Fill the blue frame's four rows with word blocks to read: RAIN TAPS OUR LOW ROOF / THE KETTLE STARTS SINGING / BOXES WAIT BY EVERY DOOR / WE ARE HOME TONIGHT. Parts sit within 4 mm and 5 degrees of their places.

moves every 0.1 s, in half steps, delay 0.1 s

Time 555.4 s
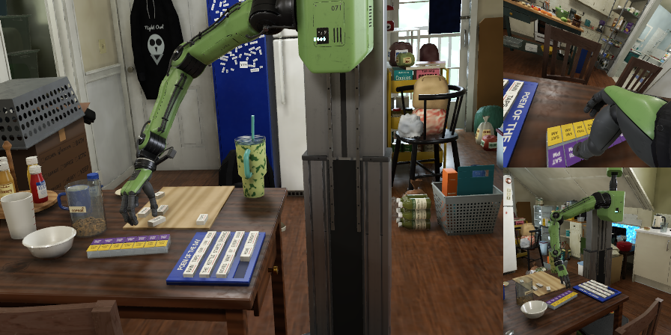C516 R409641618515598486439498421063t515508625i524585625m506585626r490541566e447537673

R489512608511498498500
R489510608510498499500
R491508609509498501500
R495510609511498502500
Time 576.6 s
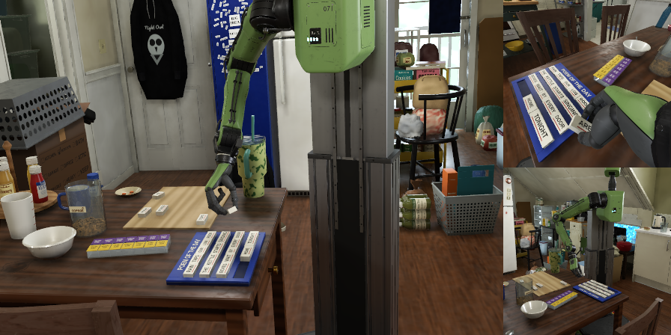C516 R474644630539585465410528466022t515528624i524564625m507565625r490542556e492545706

R554456439494532484500
R551450440496534485500
R548444442495534482500
R541442448494532484500
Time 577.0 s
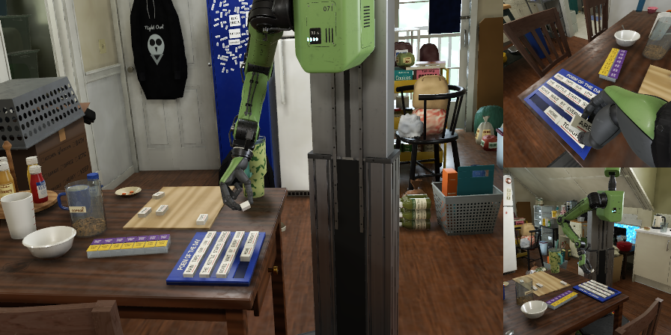C516 R484636618539580455408536485022t515528624i524564625m507565625r490542556e503549705

R531448459495526487500
R524458471496520489500
R513476486499512493500
hold
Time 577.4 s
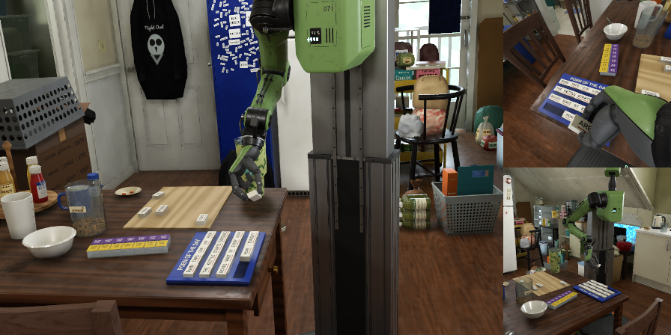C516 R490625609536575445410544501022t515528624i524564625m507565625r490542556e515553703

hold
R501500503
hold
hold
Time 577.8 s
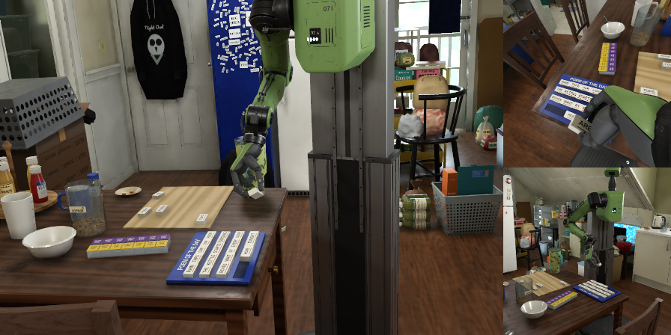C516 R491624608536574444411546503022t515528624i524564625m507565625r490542556e516554702

R502500501
hold
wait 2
B500500497
B500500486
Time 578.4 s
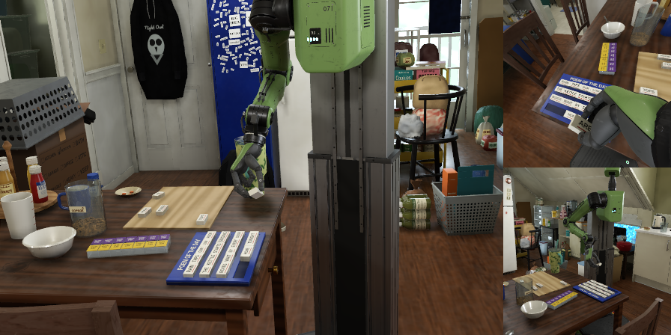C516 R491624608536574444411546503022t515528624i524564625m507565625r490542556e516553703

B500500471
B500500455
R501500503 B500500442
B500500432
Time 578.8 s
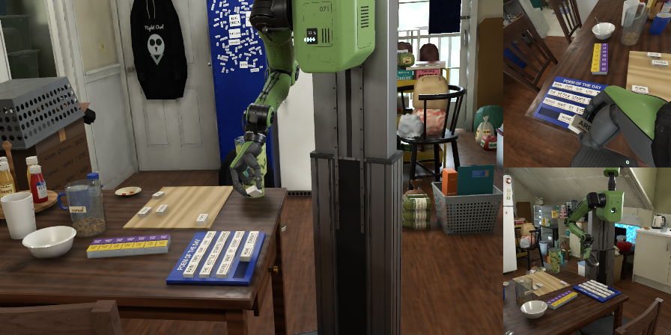C516 R489624614531574441412546511022t515528624i524564625m507565625r490542556e521553705

B500500425
B500500423
B500500424
Rt502514496i500494499m499494498r500501500 B500500429
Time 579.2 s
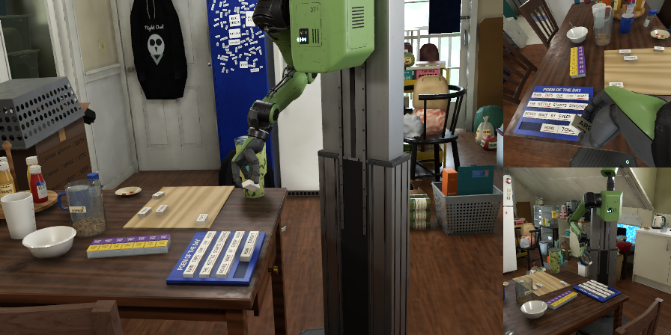C516 R488624629518574436416546529022t515528624i524564625m507565625r490542556e537553711

B500500436
B500500447
B500500460
B500500476
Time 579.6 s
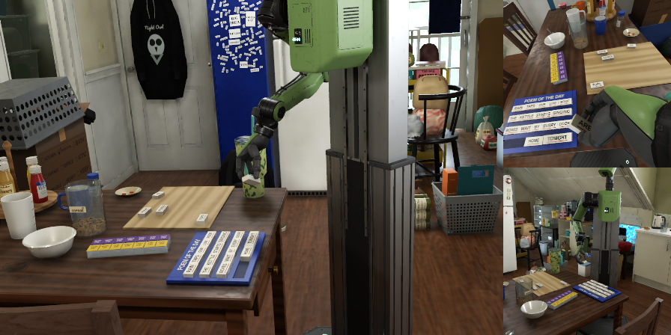C516 R489624641507574433422546543022t515529624i525565626m506565625r490543556e553553713

B498500491
R498500498 B491500498
B479500499
B466500497
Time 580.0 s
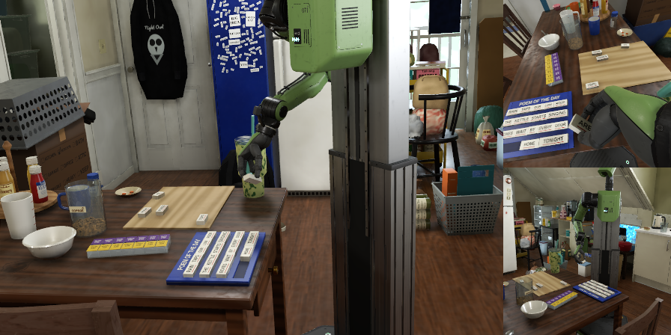C516 R490624643505574433424546546022t515529624i525565626m506565625r490543556e557553713

B454500496
B444500494
B437500493
B433501493
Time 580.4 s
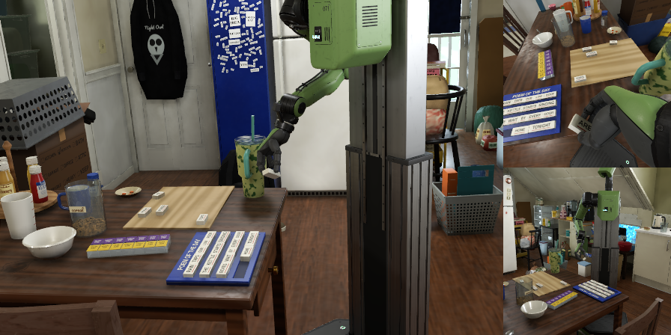C516 R510624657504574433424546547022t515529624i525565626m506565625r490543556e579553726

B433501493
B435500494
B440500496
B447500495
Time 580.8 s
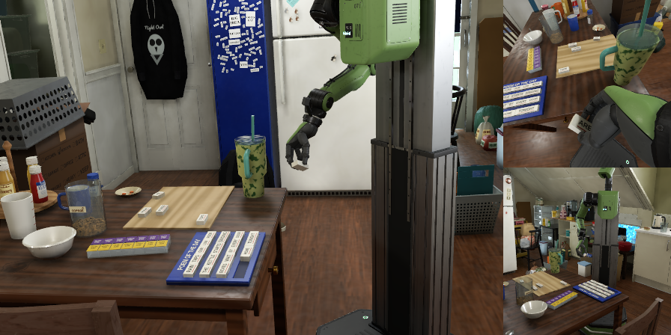C516 R531624671502574433425546548022t515529624i525565626m506565625r490543556e597553737

B458500495
B470500497
B483500498
hold
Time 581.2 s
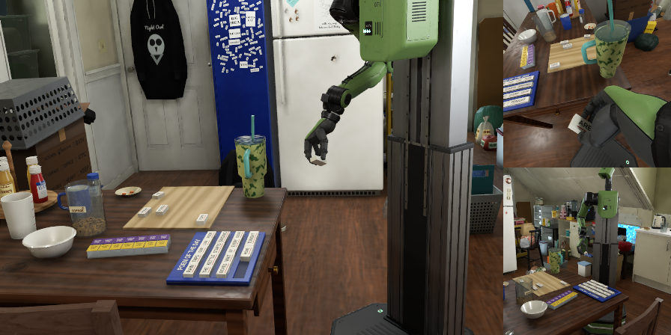C516 R545624680502574433425545549022t515529624i525565626m506565625r490543556e614553747

hold
hold
hold
hold
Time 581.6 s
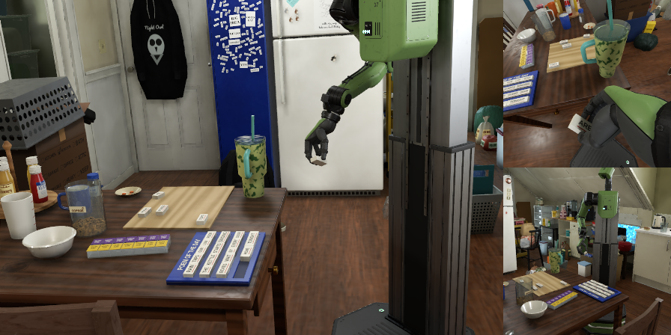C516 R545624680502574433426546549022t515529624i525565626m506565625r490543556e615553747

hold
B500500504
Rt501512497i499493498 B500500511
B500500520
